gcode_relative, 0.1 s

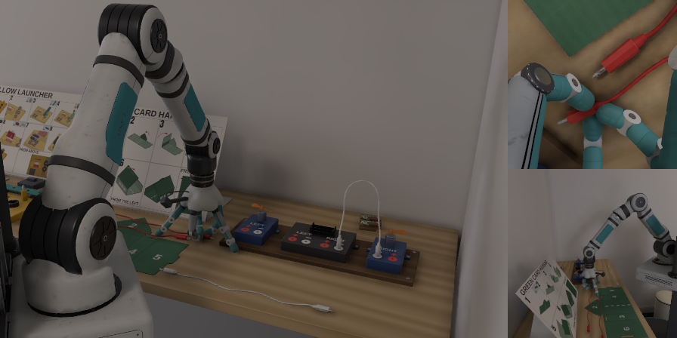R 386 396 2, -1 0 -100, 67 74 0, 8, tips 0 -12 133, 106 -34 135, 7 9 133, -7 10 133, -106 -35 136. Base. Camera 42 -788 617, 36 87 -33, 93 -37 3

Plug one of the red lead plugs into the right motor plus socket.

G91 G1 X0.0 Y0.0 Z0.0 A0.0 B0.0 C0.0 S0.0
